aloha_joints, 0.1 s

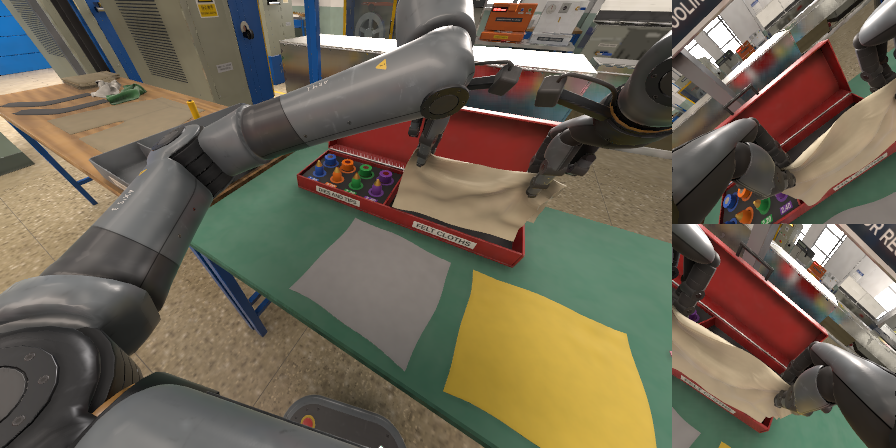R joints 100 93 -71 115 -94 85 -119, 501 -223 198, 0 0 -100, 96 -29 0, 0, tips 16 42 124, 24 56 125, 6 56 125, -14 43 57. L joints 84 39 -50 108 64 -96 64, 555 -48 200, -1 -1 -100, -96 27 1, 0, tips 16 -36 124, 24 -51 125, 6 -51 125, -14 -43 57. Torso joints 462. Base. Head 14 46. Camera 128 20 418, 68 17 -72, 25 -97 0
[1.469, 0.673, -0.869, 1.887, 1.113, -1.673, 1.114, 0.00, 0.016, -0.036, 0.124, 0.024, -0.051, 0.125, 0.006, -0.051, 0.125, -0.014, -0.043, 0.057, 1.751, 1.630, -1.240, 1.999, -1.645, 1.485, -2.084, 0.00, 0.016, 0.042, 0.124, 0.024, 0.056, 0.125, 0.006, 0.056, 0.125, -0.014, 0.043, 0.057, 0.462, 0.000, 0.000, 0.000, 0.249, 0.798]

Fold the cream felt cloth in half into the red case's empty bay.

[1.454, 0.679, -0.872, 1.910, 1.105, -1.671, 1.124, 0.00, 0.018, -0.055, 0.117, 0.023, -0.041, 0.121, 0.006, -0.043, 0.120, -0.013, -0.042, 0.057, 1.742, 1.638, -1.242, 2.021, -1.650, 1.478, -2.069, 0.00, 0.019, 0.060, 0.118, 0.023, 0.047, 0.122, 0.006, 0.047, 0.120, -0.013, 0.042, 0.057, 0.462, 0.000, 0.000, 0.001, 0.249, 0.798]
